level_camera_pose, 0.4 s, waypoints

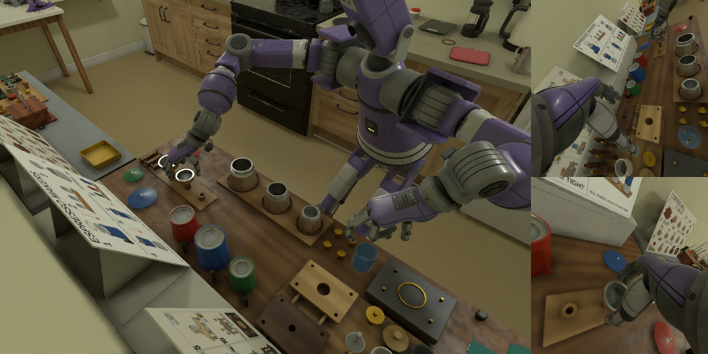R -279 757 793, 1 100 0, -99 1 -15, 74, tips 15 2 124, 24 91 126, 6 91 125, -10 40 66. L 227 529 380, 0 100 0, 100 0 -6, 90, tips 15 6 125, 24 -99 126, 6 -99 126, -10 -40 66. Base. Camera 832, 0 70 72, 100 0 0
R430689448501600500401501485074t500500500i500500500m500500500r500500500 L557632345500600500600500494090t500500500i500500500m500500500r500500500 B500500500

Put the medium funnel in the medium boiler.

R430690448500600500401501485067t500505500i500497500m500496500 Lr500500499
